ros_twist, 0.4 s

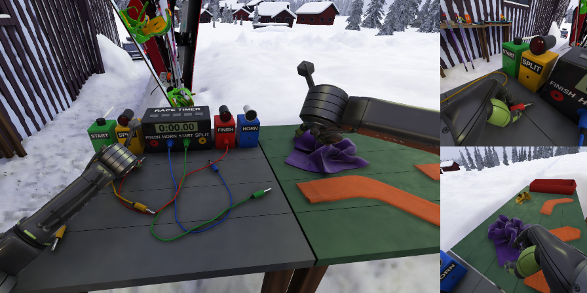R 590 -307 939, 64 12 -76, 17 -98 -2, 19, tips 15 23 124, 15 71 125, 7 43 74, -10 40 66, -21 39 59. L 694 210 794, 57 -30 -76, -46 -89 0, 1, tips 16 -34 124, 16 -57 126, 6 -44 69, -10 -40 61, -21 -39 55. Base. Camera 111 -11 1218, 84 -10 -54, -11 -99 0

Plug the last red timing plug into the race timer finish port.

right_twist: {linear: {x: -0.001, y: 0.000, z: 0.001}, angular: {x: 0.00, y: 0.00, z: 0.00}}
right_gripper: {position: 0.019}
right_thumb: {thumb_x: 0.000, thumb_y: 0.000, thumb_z: 0.000}
right_index: {index_x: 0.000, index_y: 0.000, index_z: 0.000}
right_middle: {middle_x: 0.000, middle_y: 0.000, middle_z: 0.000}
right_ring: {ring_x: 0.000, ring_y: 0.000, ring_z: 0.000}
right_little: {little_x: 0.000, little_y: 0.000, little_z: 0.000}
left_twist: {linear: {x: -0.012, y: -0.049, z: 0.064}, angular: {x: 0.00, y: 0.01, z: 0.49}}
left_gripper: {position: 0.000}
left_thumb: {thumb_x: -0.004, thumb_y: 0.035, thumb_z: 0.020}
left_index: {index_x: -0.008, index_y: -0.033, index_z: 0.021}
left_middle: {middle_x: 0.000, middle_y: -0.001, middle_z: -0.009}
left_ring: {ring_x: 0.000, ring_y: -0.002, ring_z: -0.007}
left_little: {little_x: -0.002, little_y: -0.003, little_z: -0.007}
cmd_vel: {linear: {x: 0.000, y: 0.000}, angular: {z: 0.000}}
